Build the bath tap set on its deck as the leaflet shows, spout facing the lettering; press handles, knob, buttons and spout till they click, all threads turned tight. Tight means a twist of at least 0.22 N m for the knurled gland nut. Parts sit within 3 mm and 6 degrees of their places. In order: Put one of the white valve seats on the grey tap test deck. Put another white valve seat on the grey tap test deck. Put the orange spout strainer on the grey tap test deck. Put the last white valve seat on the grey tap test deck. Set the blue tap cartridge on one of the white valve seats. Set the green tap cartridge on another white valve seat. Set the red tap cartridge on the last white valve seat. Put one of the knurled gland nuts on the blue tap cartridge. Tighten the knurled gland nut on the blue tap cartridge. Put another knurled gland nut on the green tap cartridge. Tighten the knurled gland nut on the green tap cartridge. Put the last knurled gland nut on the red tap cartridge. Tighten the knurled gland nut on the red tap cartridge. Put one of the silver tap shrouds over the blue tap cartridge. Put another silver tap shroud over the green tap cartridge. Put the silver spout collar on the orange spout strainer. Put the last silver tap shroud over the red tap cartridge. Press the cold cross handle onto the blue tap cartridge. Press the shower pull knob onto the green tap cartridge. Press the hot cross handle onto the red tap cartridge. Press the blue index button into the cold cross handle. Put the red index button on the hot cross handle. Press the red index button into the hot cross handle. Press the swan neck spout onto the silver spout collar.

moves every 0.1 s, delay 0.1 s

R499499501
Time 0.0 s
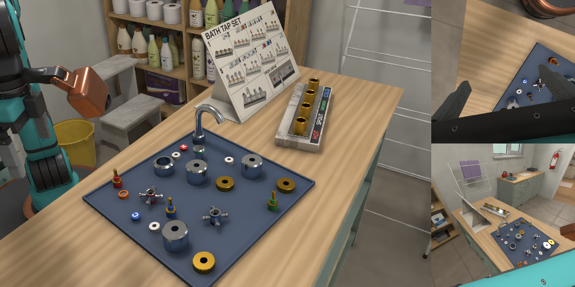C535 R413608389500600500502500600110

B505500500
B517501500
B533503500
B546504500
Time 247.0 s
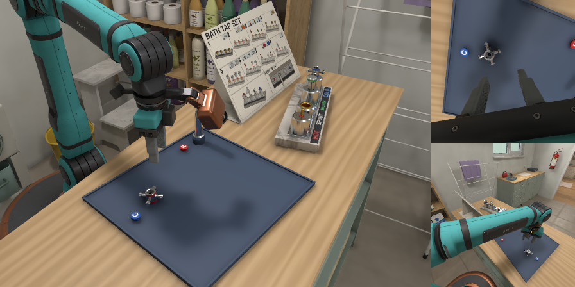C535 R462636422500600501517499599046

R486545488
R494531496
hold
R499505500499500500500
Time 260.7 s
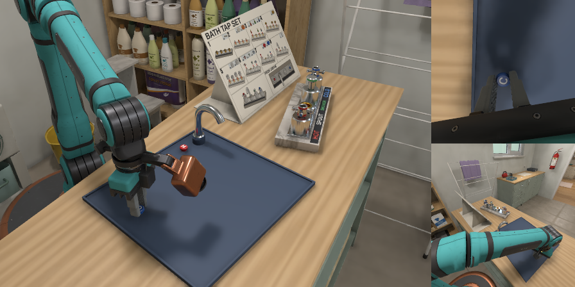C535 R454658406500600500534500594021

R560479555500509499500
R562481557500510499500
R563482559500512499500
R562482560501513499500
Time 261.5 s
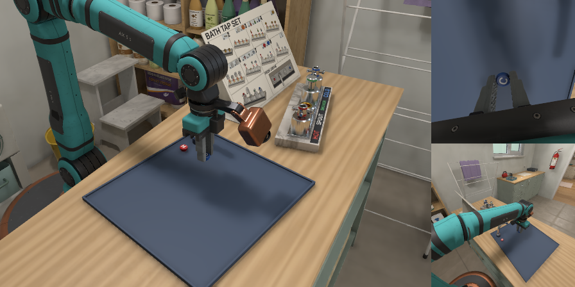C535 R492646440499600500555501583021

R557483566501516500500
R556482567501516500500
R555482568501516499500
R554483568500517499500
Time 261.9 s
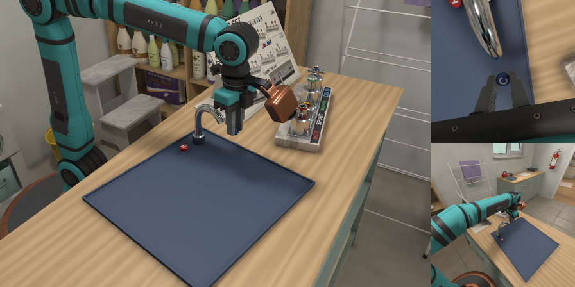C535 R511641460499600500569501573021

R553483569500517499500
R553483569501516500500
R553483570501516500500
R552483570501516500500
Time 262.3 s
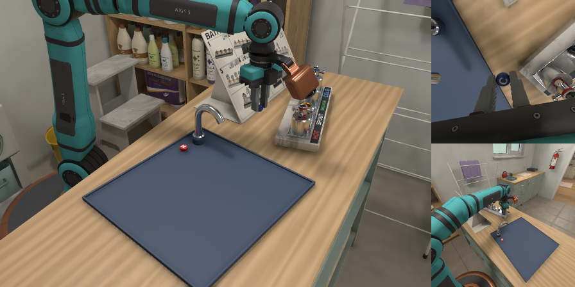C535 R528635481500600499581501559021

R552483570501516499500
R552483570501515499500
R552483570501514499500
R551483570500513500500
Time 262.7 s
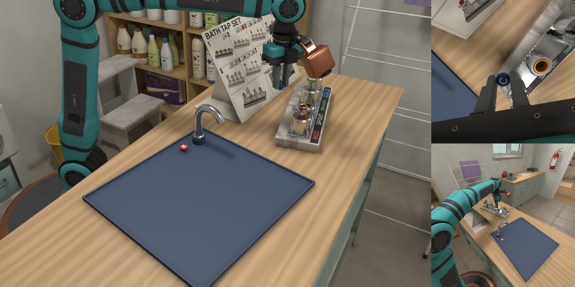C535 R545630503500600500590500544021

R551483570500513500500
R551483569501512500500
R551485569501511500500
R549494565501510500500
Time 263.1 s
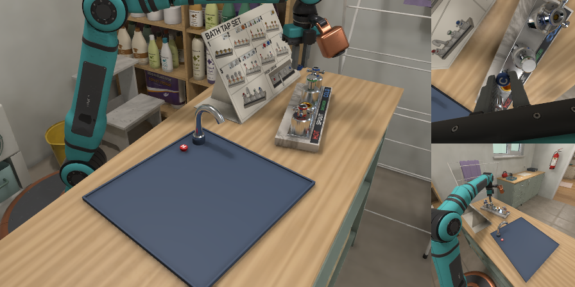C535 R562625525500600499595500531021

R544505560501508500500
R532518544
R519526526
R508522511
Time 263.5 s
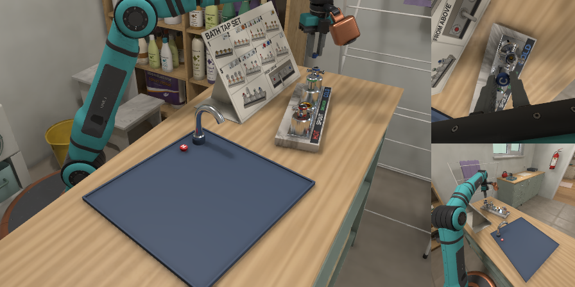C535 R577625544499600500598501522021

R502512503500501499500
R500504501
hold
hold
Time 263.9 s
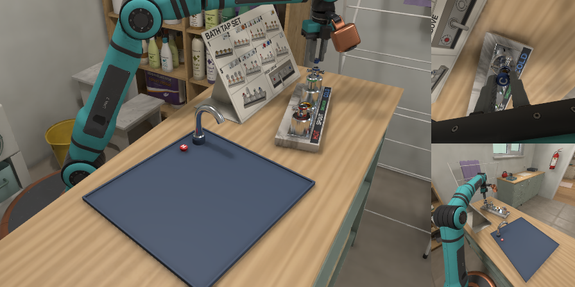C535 R579631547500600500598500521021

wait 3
R499499499
R499498498
hold
hold
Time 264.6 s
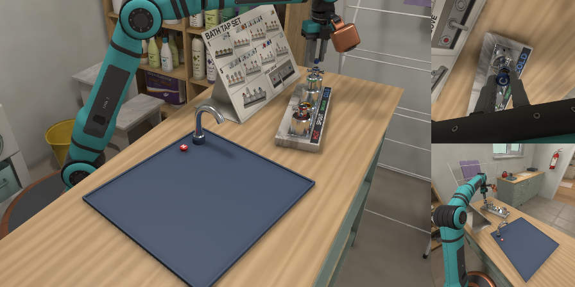C535 R579631547500600500598500520021

R499499499
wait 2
R500504499
R501509499
R501513499
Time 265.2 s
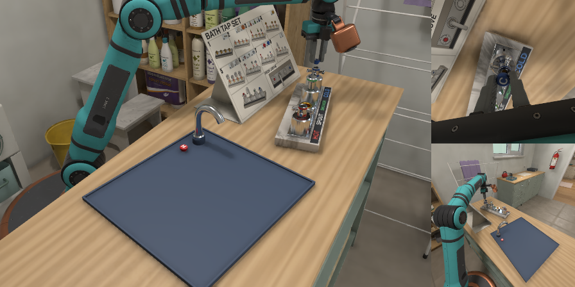C535 R579632546500600500598500520021

R500514499
hold
hold
hold
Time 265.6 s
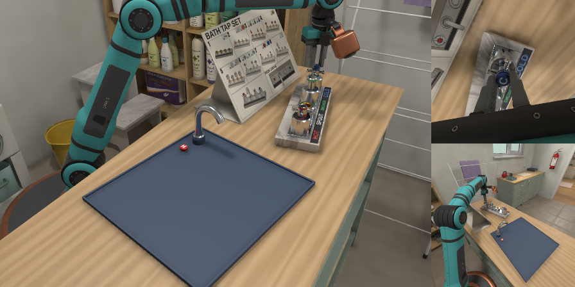C535 R579636546500600500598500520021

hold
R499501500
R499502500
R499505500
R499507500
hold
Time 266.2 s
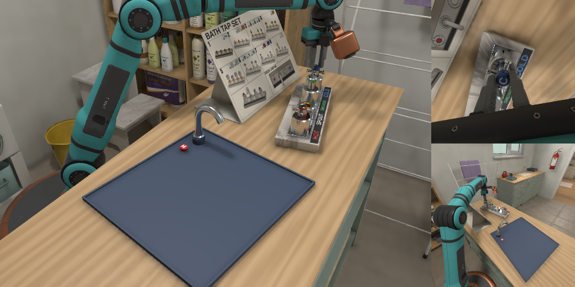C535 R579637546500600500598500520021

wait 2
R499504500
R499501500
R499498500
R499495500
R499494500
hold
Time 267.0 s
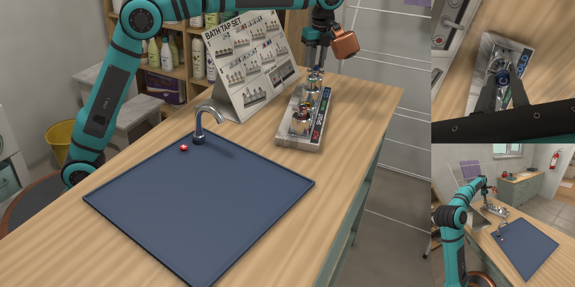C535 R579637546500600500598500520021

hold
hold
R499494500500500500516
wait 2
R499499499
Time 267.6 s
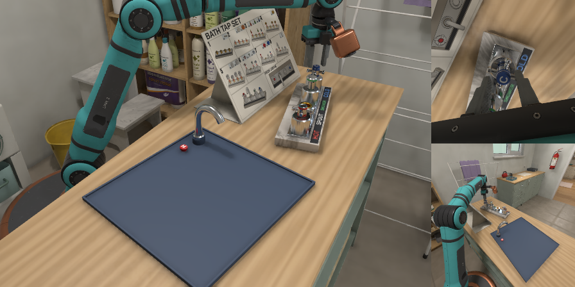C535 R579635546500600500598500520037

hold
hold
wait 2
R492488495
R483478488501501500500
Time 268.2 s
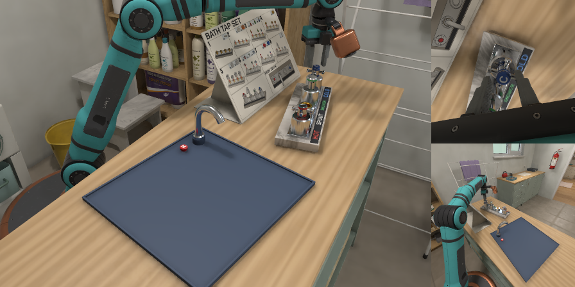C535 R579635546500600500598500520037

R465473475501504500500
R449475463501506500500
R437481454501509500500
R431484450501510500500
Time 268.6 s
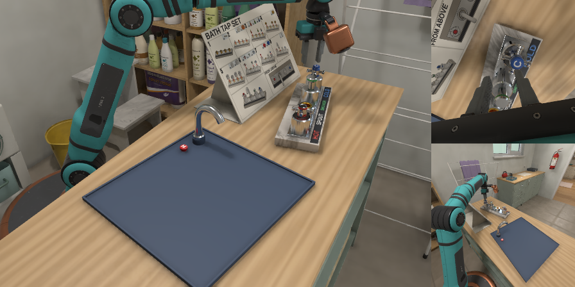C535 R571629540500600501598500517037

R429487448501511500500
R428488447501512500500
R428489447501513500500
R427489447502514500500
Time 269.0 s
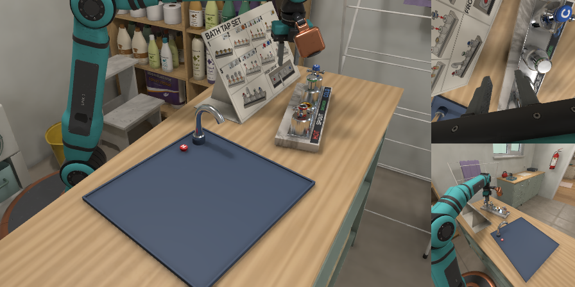C535 R549625525500600502600500506037

R427489448502514500500
R427488448502515500500
R427488448501515501500
R427488448501514501500
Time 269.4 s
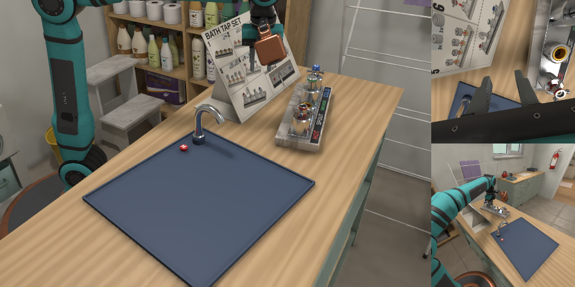C535 R526622508501600505600499490037

R428489448501514501500
R428489448501513500500
R428489448501513500500
R428491448500511500500
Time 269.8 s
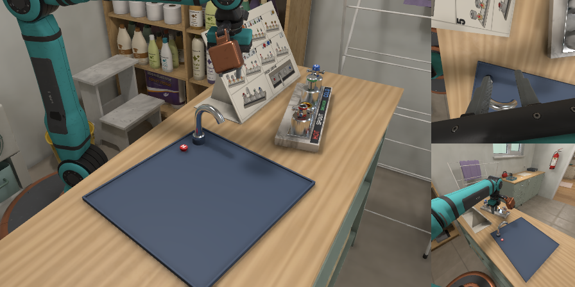C535 R504618492502600507597500475037

R430502450500510500500
R435518454500508500500
R450542464500506501500
R467562476
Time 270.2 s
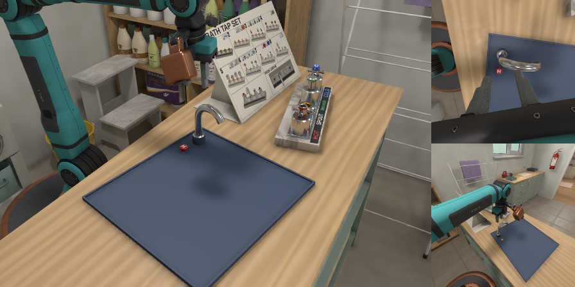C535 R482619476504600508593499463037

R483575488
R492577495
R496567498499500500500
R498553500
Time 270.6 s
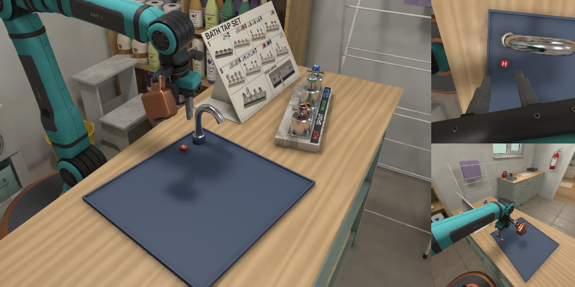C535 R473640470503600508592501461037

R498533500
hold
R499505500
hold
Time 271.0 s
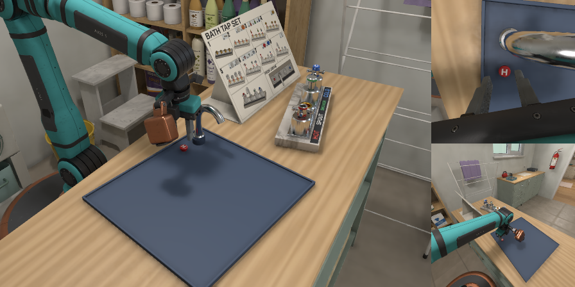C535 R473654470503600508592500461037

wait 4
R499499501
hold
R499500502
hold
R499499501
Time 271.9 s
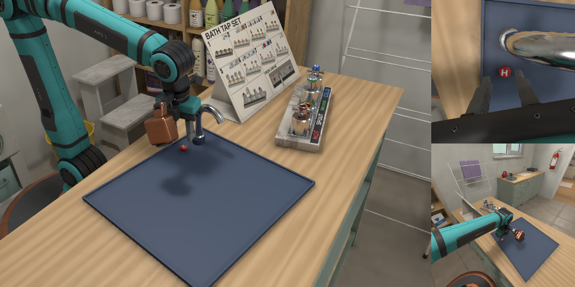C535 R473654470503600508592500461037

hold
hold
R500509499
R500518498
R500524498
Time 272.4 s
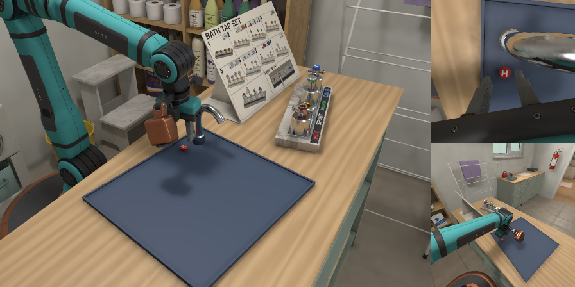C535 R473655470503600507592500461037

R500521498
R500514499
hold
hold
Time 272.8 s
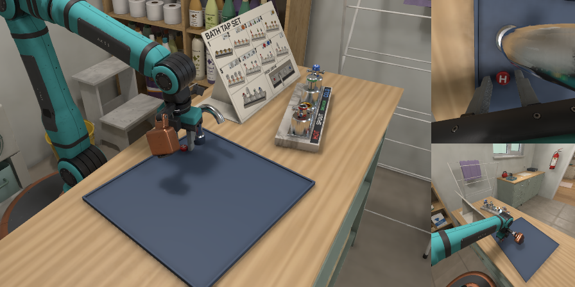C535 R473662469503600508592500461037

R499500501
hold
hold
R499499500500500500463
hold
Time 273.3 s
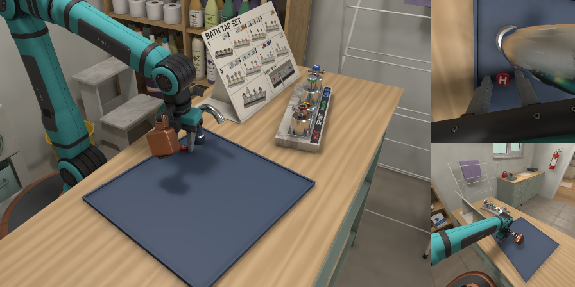C535 R473662469503600508592500461036

hold
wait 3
R499486501
R499471501
R499450501
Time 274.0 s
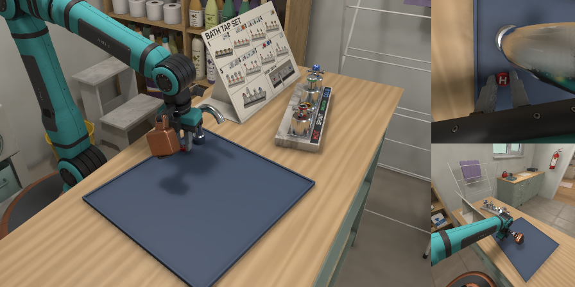C535 R473662469503600508592500461021

R499436501
R500425500
R501420501500499500500
R510421502500496500500
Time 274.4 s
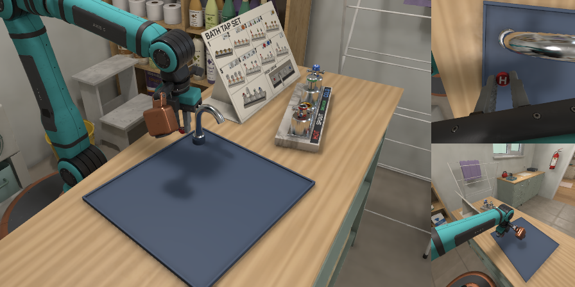C535 R474644469503600507592500461021

R523427505500490500500
R542445508501478500500
R559466511501467500500
R567487513501458500500
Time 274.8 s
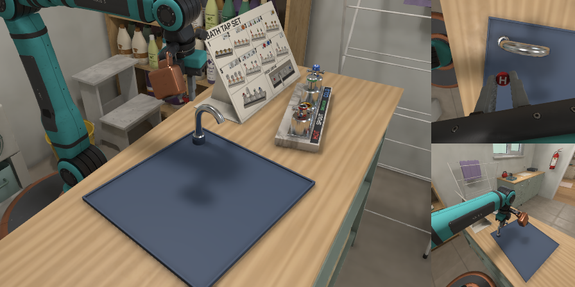C535 R479621470503600507595500469021

R569499513501453500500
R566505513500451500500
R563507512500450499500
R562508512501450499500
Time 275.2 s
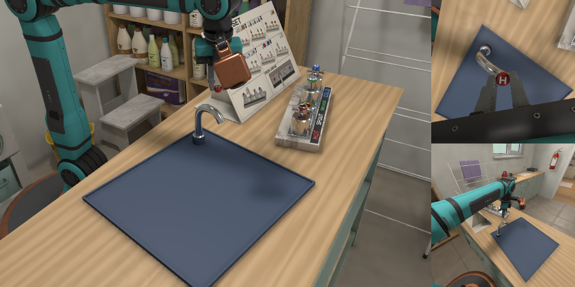C535 R501618474498600508599501517021

R560508511501450499500
R561509511501450500500
R562509511500450500500
R565509512500450500500
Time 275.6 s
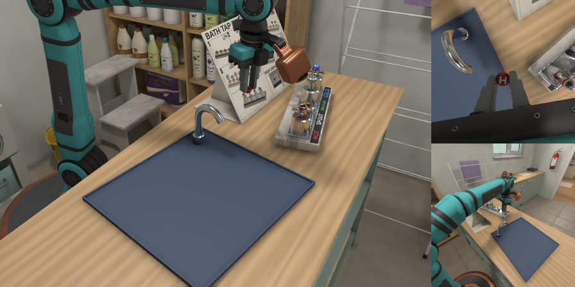C535 R520621477494600506575500566021

R567509512501451499500
R568511513501455499500
R565514512501461499500
R553518510500471499500
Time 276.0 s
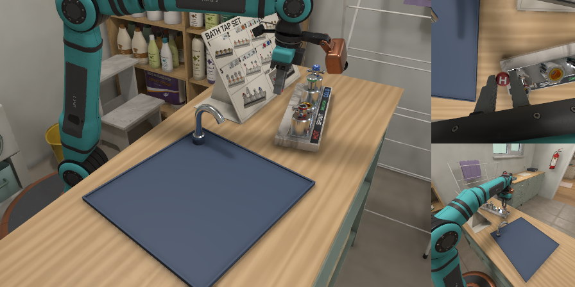C535 R541624480492600502530500595021

R537520507500481500500
R520516504
hold
hold
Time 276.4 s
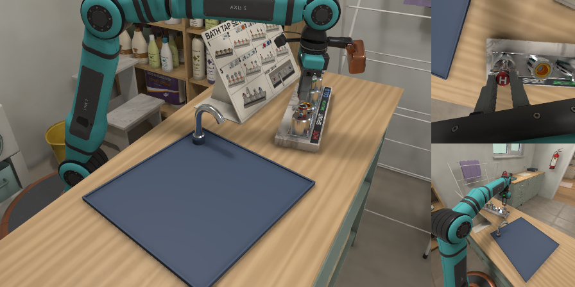C535 R556630483491600500504500600021

R500500501
hold
hold
R500504500
R500509499
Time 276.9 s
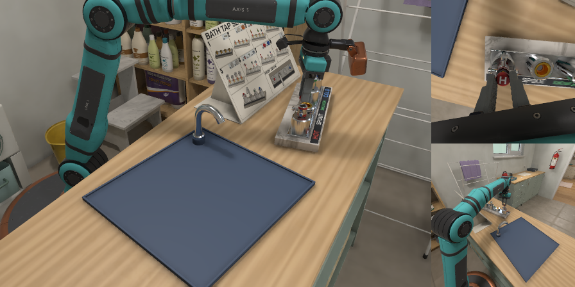C535 R557631483491600500503500600021

R500513499
R499513499
R499509500
hold
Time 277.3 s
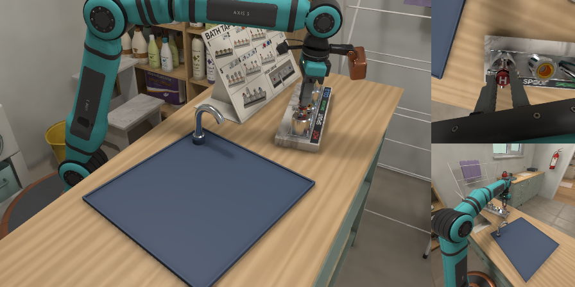C535 R557635482491600500503500600021

hold
hold
R499490500
R499480500
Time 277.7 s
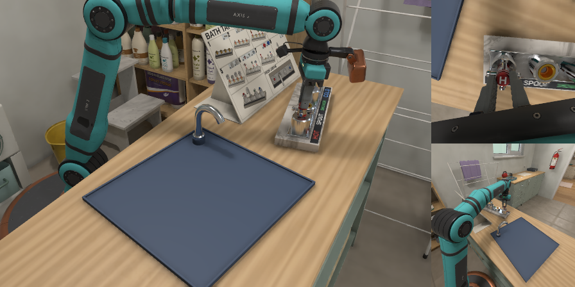C535 R557636482491600500503500600021

R499480500
hold
hold
hold
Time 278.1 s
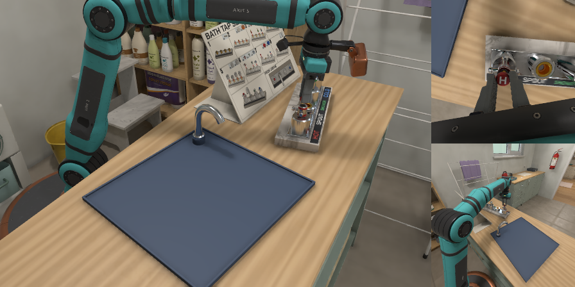C535 R557631482491600500503500600021

hold
R498503501
R498508501
R498512501
R499513501
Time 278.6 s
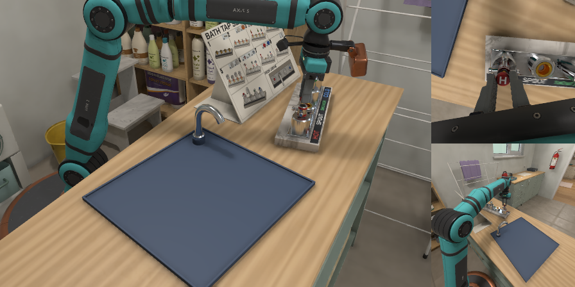C535 R557632482491600500503500600021

R499509500
hold
hold
hold
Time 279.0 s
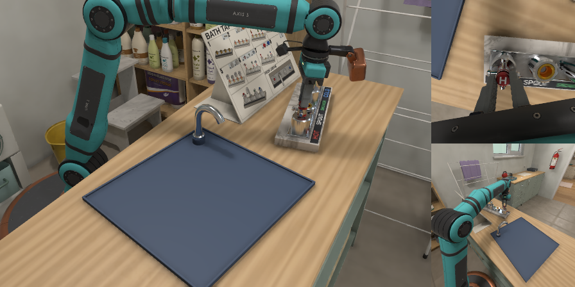C535 R557635482492600500503500600021

R499493500
R499484500
R498483500
R498487501
hold
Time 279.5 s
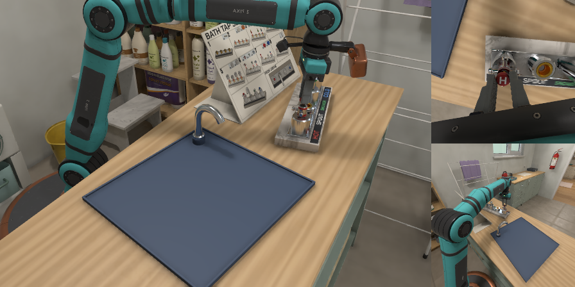C535 R557632482491600500503500600021

hold
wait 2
R499503501
R499508501
R499512501
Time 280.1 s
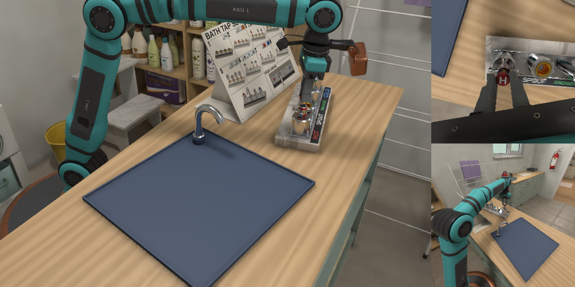C535 R557631482491600500503500600021

R499513500
R499509500
hold
hold
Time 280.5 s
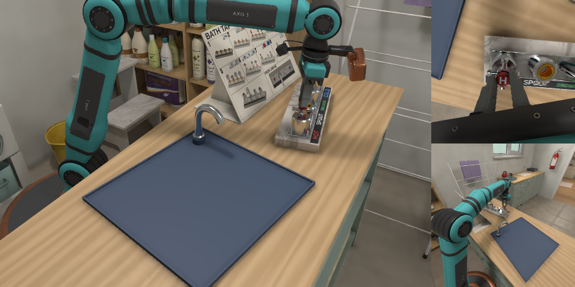C535 R557635482491600500503500600021

hold
R498500500
R498497500
R499496501
R499495501
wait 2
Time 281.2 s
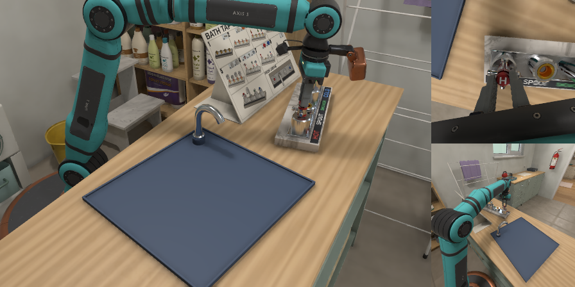C535 R557634482491600500503500600021

hold
R499500501
R499501501
R499503501
R499504501
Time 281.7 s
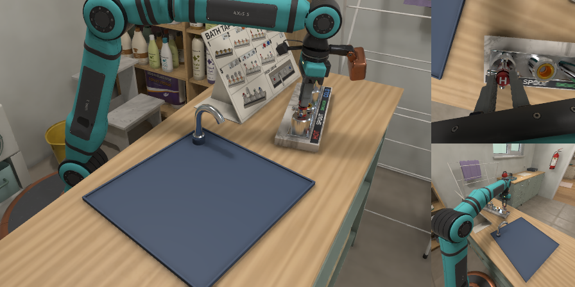C535 R557635483491600500503500600021

hold
hold
hold
R499503500
R499505500
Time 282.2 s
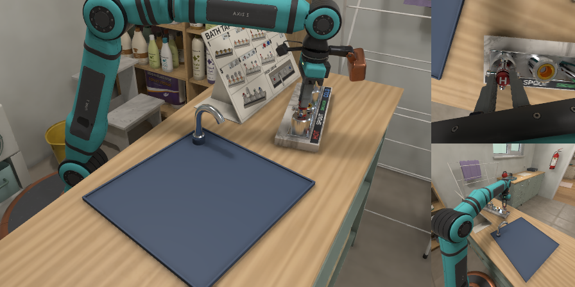C535 R557635483491600500503500600021

R499507500
R498508500
hold
hold
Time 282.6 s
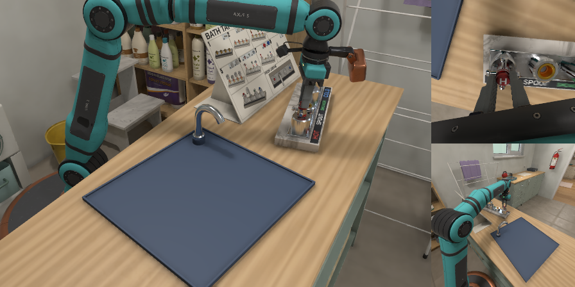C535 R557636483492600500503500600021

hold
R498503501
R499500501
hold
R500500501500500499500
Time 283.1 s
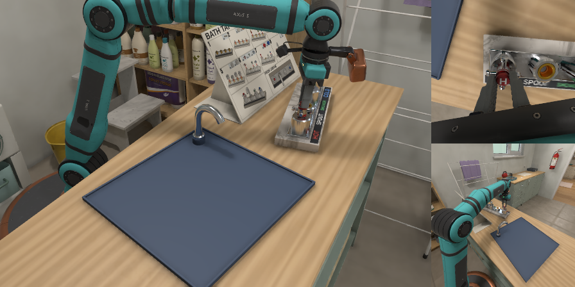C535 R557636483492600500503500600021

R499499501500500495500
R499499501500500491500
R499499500500500488500
R499499500500500487500
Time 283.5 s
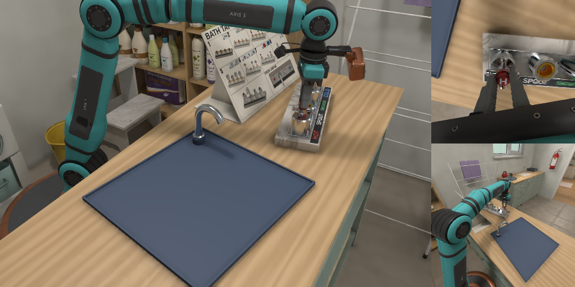C535 R557636483497600500503500600021

R499499501500500486500
R498499501499500487500
R499498501499500490500
hold
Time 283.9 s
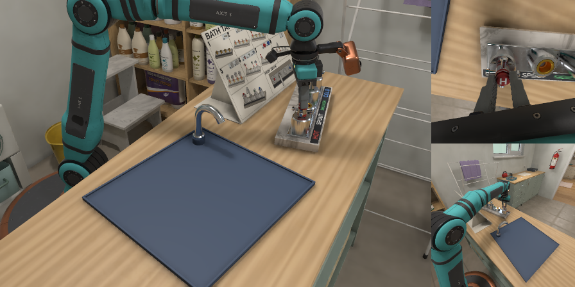C535 R557636483511599500503500600021

hold
hold
hold
R499498500500500499517
hold
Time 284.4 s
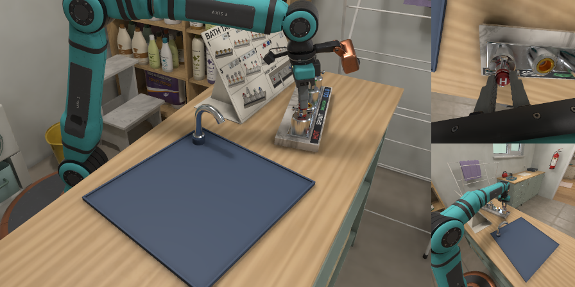C535 R557636483514599499503500600021

hold
R499499501
R499499501500500501500
R498496501500500504500
